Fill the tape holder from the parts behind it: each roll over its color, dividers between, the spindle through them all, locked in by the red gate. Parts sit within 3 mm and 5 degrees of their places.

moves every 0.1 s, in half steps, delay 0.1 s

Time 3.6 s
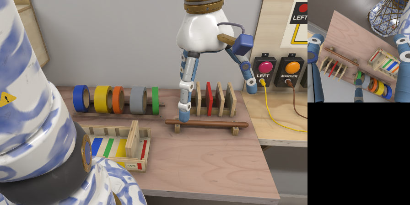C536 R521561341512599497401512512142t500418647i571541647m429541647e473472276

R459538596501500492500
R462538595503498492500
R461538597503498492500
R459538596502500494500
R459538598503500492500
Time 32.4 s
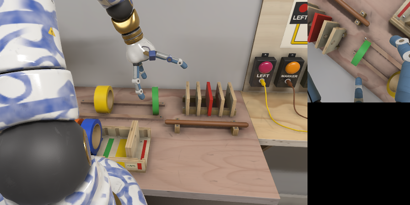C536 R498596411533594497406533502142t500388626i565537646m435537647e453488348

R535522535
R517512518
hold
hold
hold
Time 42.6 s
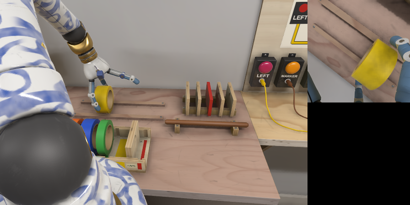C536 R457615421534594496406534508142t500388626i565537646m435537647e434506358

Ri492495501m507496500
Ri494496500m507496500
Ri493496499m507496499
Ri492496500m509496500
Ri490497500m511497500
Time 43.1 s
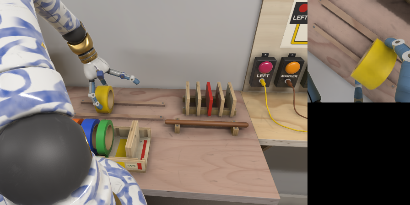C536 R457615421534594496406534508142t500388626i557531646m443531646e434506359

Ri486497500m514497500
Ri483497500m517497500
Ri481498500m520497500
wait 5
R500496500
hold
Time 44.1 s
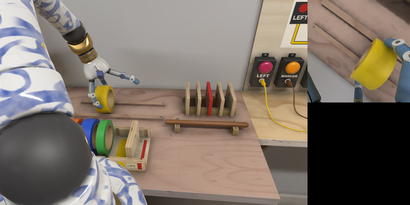C536 R457615421534594496406534508142t500388626i556531646m444531646e434506359

R500498500
hold
R500496500
R500478500
R501456498
R504432489e503462472
R508414475
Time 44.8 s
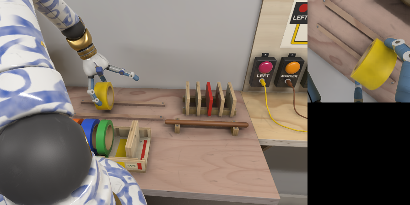C536 R457610421534594496406534508142t500388626i556531646m444531646e435504357

R518414453
R528422436
R534432425
R540442420498502499500
R548454419497502501500
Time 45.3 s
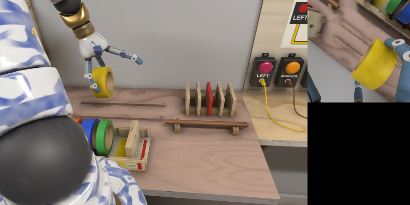C536 R463589408534594497406534508142t500388626i556531646m444531646e440486340

R556466415499502502500
R560482415499504502500
R557500414
R540530419
R519558426
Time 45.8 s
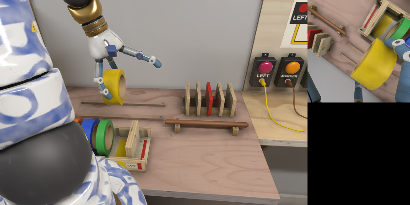C536 R477582385532595497406532510142t500388626i556531646m444531646e453474321

R503574435
R495576446e475510519
R493560458
R494540473
R498518487
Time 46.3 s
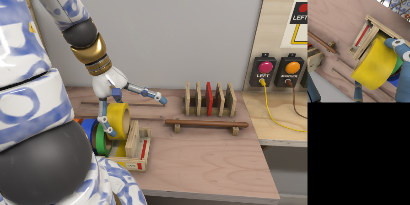C536 R478599368533594496406533510142t500388626i556531646m444531646e450475322

R499504496
hold
hold
R502512501499500502500
R506526500501500504500
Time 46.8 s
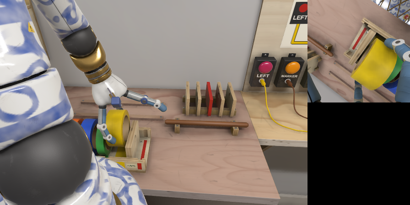C536 R478602366533594496406533510142t500388626i556531646m444531646e449475324

R509532499501500504500
R507534498501502504500
R503528499
R503518499
hold
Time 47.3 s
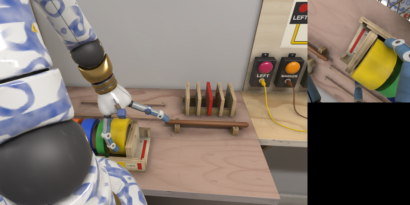C536 R480611366530595495405530511142t500388626i556531646m444531646e447479332

R500500500
hold
hold
Ri506503501m494503501
Ri504502501m496502501
Ri503502501m497502501
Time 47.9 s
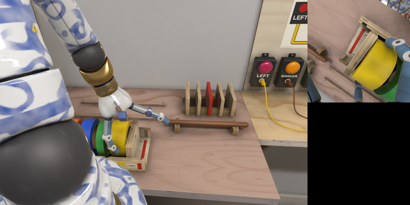C536 R480612366530595496405530511142t500388626i558533646m442532646e447480333

R500500500i504502501m496502501
Ri504503500m496503500
Ri505504500m496504500
Ri505504499m495504499
Ri505504499
Ri505503499m495503499
Ri505503499m496503499
Ri505503499m496503499
Ri504502499m496503499
R500496500m496502499
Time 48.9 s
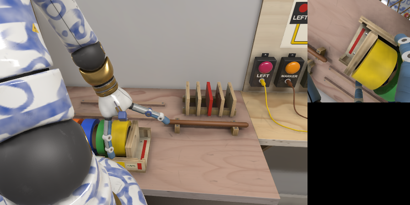C536 R480612366530595496405530511142t500388626i573542645m429541646e447480333

R500476500
R503452503
R516430516
R532422532
R552440551
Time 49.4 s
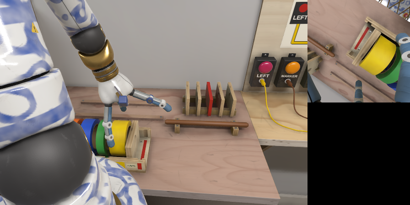C536 R482600368529596496405529511142t500388626i574542645m426543645e452475325

R570468568
R577488579500500500500
R577496579e508530570
R579500579
R579500579
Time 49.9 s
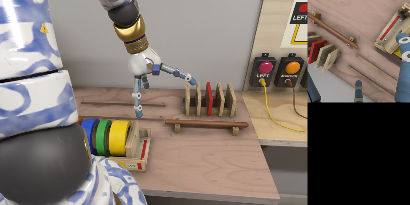C536 R501593387528596495405528511142t500388626i574542645m426543645e457478333

R579502579502498501500
R577502579
R577502579502500501500
R577506579
R574520576
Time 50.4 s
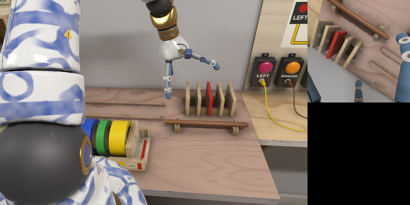C536 R522594409527596495404527511142t500388626i574542645m426543645e467490351

R567530569
R552530553
R533526534502500501500
R516516516
hold
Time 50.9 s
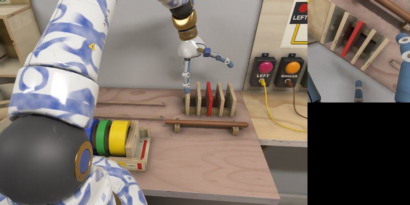C536 R536601423526596495404526511142t500388626i574542645m426543645e479505364

hold
hold
R500522500e493512508
R500544500
R498550499
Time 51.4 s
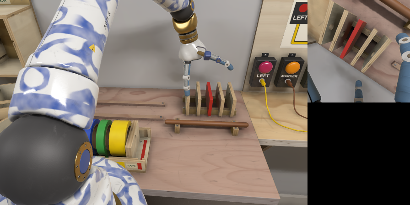C536 R536605423526596496404527511142t500388626i574542645m426543645e479507365

R499542497
R501524498
hold
hold
hold
Ri495497501m506497501
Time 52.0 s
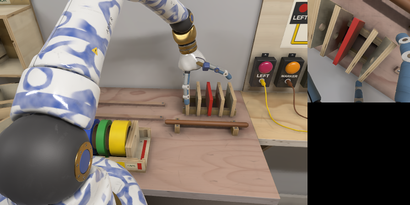C536 R536612423526596496404527511142t500388626i574542645m426543645e479511367

hold
Ri495497501m506497501
Ri494497501m505497501
hold
Ri494497501m505497501
Ri493497501m507497501
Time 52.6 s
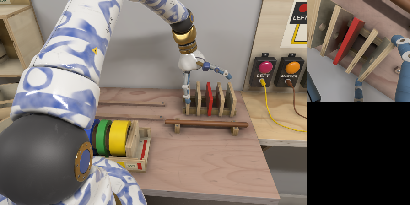C536 R536612423526596496404527511142t500388626i567538646m433538646e479511367

Ri492498501m509497502
Ri490498501m511498502
Ri488499502m513499503
Ri487499503m514500503
hold
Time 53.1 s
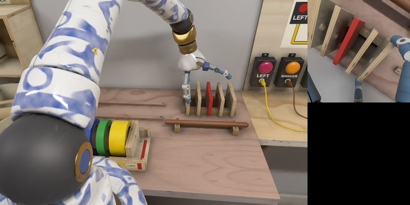C536 R536612423526596496404527511142t500388626i566537646m434537646e479511367

R498496499
R498480499
R500458500
R497432495
R489416484
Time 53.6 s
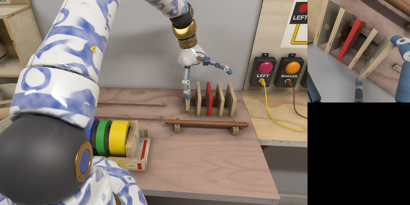C536 R536606423526596496404527511142t500388626i566538646m434538646e479509366

R471420461
R455436440
R441448430
R434458427
R424468432498500499500e451444433
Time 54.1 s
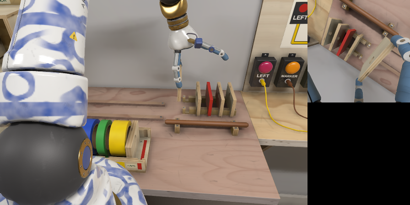C536 R525587410527596497404527511142t500388626i566538646m434538646e471491352

R415476440e452454437
R406484447
R403492455
R400496458
R398496457
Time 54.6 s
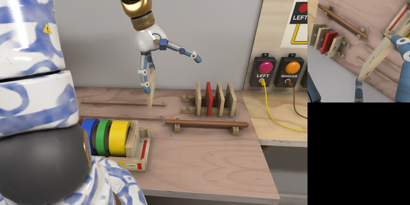C536 R500582395528596497405528511142t500388626i566538646m434538646e460478334

R400496458
R400496458
R398496459
R396496459
R398496459
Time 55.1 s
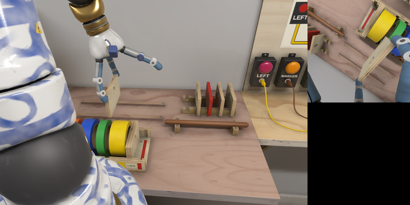C536 R473580383528596496405529511142t500388626i566538646m434538646e455473320

R400498458
R400502458
R407506458
R429510466
R451510475
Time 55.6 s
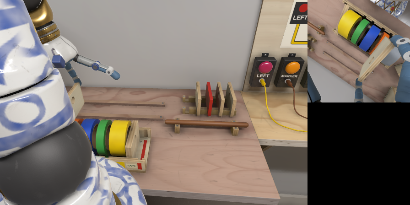C536 R447581372529596496405529510142t500388626i566538646m434539646e452472314

R477508488
hold
R500500500
hold
R500502500
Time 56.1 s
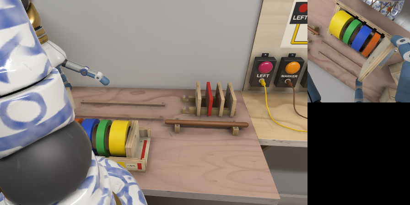C536 R443582370528596496405529510142t500388626i566538646m434539646e451472313

R500518500501502498500
R501540498
R501558498e464514524
R500568500502500501500e458520530
R500562500
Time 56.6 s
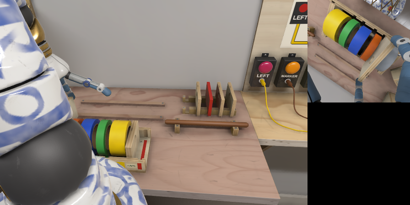C536 R443592370529595496405530511142t500388626i566538646m434539646e446474317

R500548500
R501544498
R501544498500500500500
R500540500
R500532500
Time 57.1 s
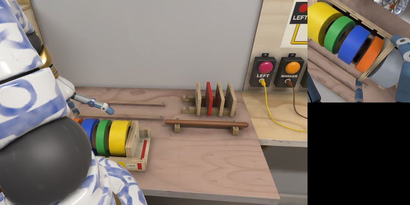C536 R443606370530595496405530512142t500388626i566538646m434539646e438479326

R500518500
hold
hold
Ri505503500m495503500
Ri504502500m496502500
hold
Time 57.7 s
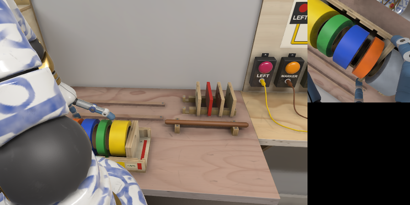C536 R443609370529595496405530512142t500388626i567538646m434539646e436481328

R500500500i505503499m495503499
Rm495503499
Rm496502499
hold
hold
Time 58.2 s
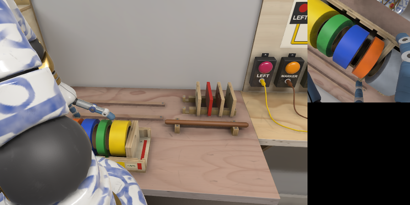C536 R443609370529596496405530512142t500388626i575542645m426543645e436481328

hold
R502478501
R507454504
R525436513
R547430524
R572450537
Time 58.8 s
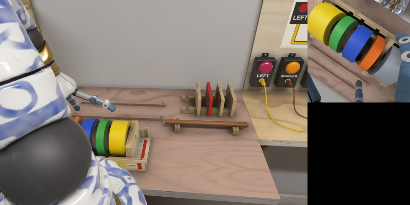C536 R445601371529596497405529512142t500388626i575543645m426543645e441477324

R588476545
R595492549
R595498549
R597500550
R597500550
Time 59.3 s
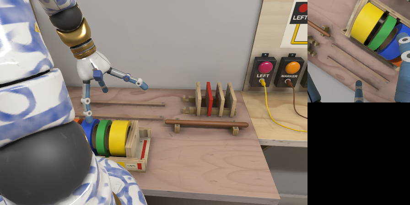C536 R468594383528596496405529512142t500388626i575543645m426543645e450476327

R597500550
R595500549e523520544
R593500548502500501500e525522544
R595500549
R595500549
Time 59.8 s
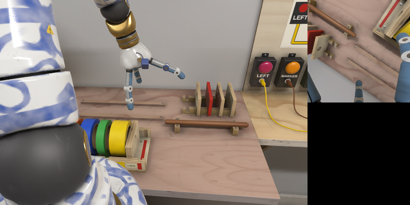C536 R495594396527596496405528512142t500388626i575543645m426543645e458481339

R595500549
R595500549500498500500
R595500549
R593502548
R592508548
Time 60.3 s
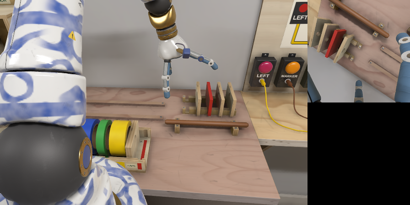C536 R521594410526596495404527511142t500388626i575543645m426543645e471491352

R590518547
R580528544
R561530533
R539526522
R517514512
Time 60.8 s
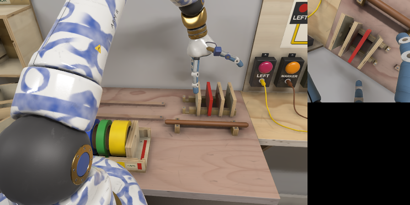C536 R544599421526596495404526511142t500388626i575543645m426543645e485506362

hold
R500500500
hold
hold
hold
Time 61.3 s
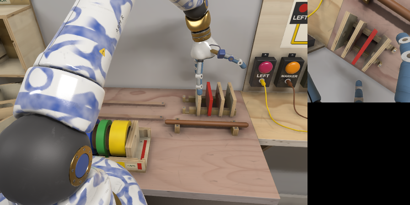C536 R546601422527596496404527511142t500388626i575543645m426543645e487508363

R497520501
R497542501e497520514
R500550500e499524515
R498544499e502520511
R500524500e502512507
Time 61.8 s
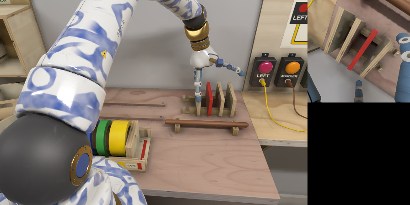C536 R546610422527596496404527511142t500388626i575543645m426543645e487512365

Re499504502
hold
hold
Ri494497501m505497501
Ri496498501m503498501
Ri496498501m504498501
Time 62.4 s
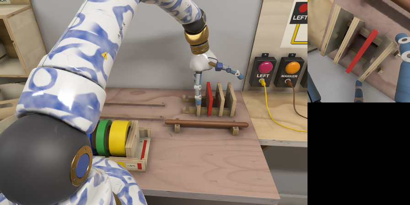C536 R546612422527596496404527511142t500388626i572541646m428542646e487513366

Ri495497501m504497501
hold
Ri495498500m504497500
Ri495498500m504498500
Ri494498500
Ri492498501m506499500
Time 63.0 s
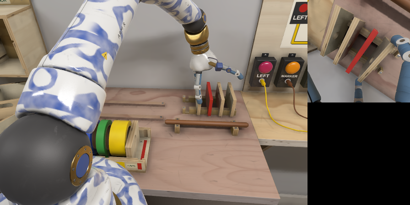C536 R546612422527596496404527511142t500388626i567538646m432538646e487513366

Ri491498502m509499501
Ri490498503m512498502
Rm515498503
R500496500
R500480500
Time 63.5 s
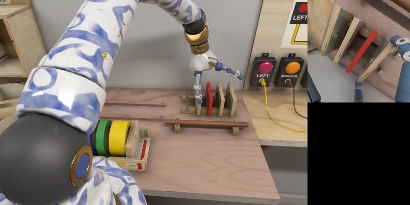C536 R546612422527596496404527511142t500388626i566537646m433538645e487513366

R499458497
R494432492
R488414485
R472420463
R455436440
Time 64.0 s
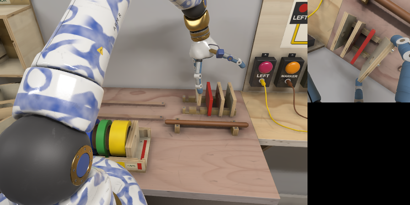C536 R545598421527596497404527511142t500388626i567537646m434538646e485505361

R441448430
R434458427
R424468432e447440438
R415476440
R406484447
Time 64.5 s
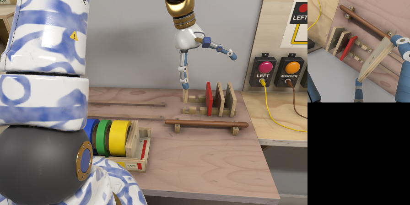C536 R528584403527596497404527511142t500388626i567537646m434538646e473485344

R402492452
R400496458
R398496459
R398496459
R398496457
